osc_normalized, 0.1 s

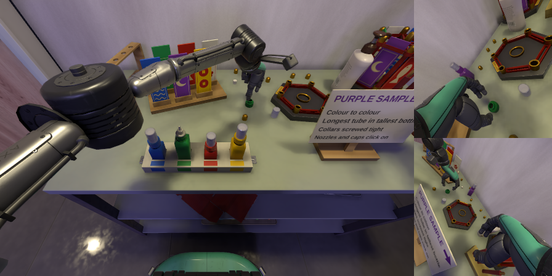R 539 -527 1049, -1 0 -100, 87 49 0, 38, tips 15 20 124, 23 73 125, 6 73 125, -10 40 66, -21 39 60. L 656 -158 859, 0 0 -100, -87 50 0, 43, tips 15 -18 124, 24 -76 126, 6 -76 126, -10 -40 66, -21 -39 59. Base. Head 0 40. Camera 170 -1 1221, 62 0 -79, 0 -100 0

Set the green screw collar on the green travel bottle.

[0.000, 0.000, 0.000, 0.000, 0.000, 0.000, 0.20, 0.000, 0.000, 0.000, 0.000, 0.000, 0.000, 0.000, 0.000, 0.000, 0.000, 0.000, 0.000, 0.000, 0.000, 0.000, 0.000, 0.000, 0.000, 0.000, 0.000, 0.000, 0.09, 0.000, 0.000, 0.000, 0.000, 0.000, 0.000, 0.000, 0.000, 0.000, 0.000, 0.000, 0.000, 0.000, 0.000, 0.000, 0.000, 0.000, 0.000, 0.000, 0.000]
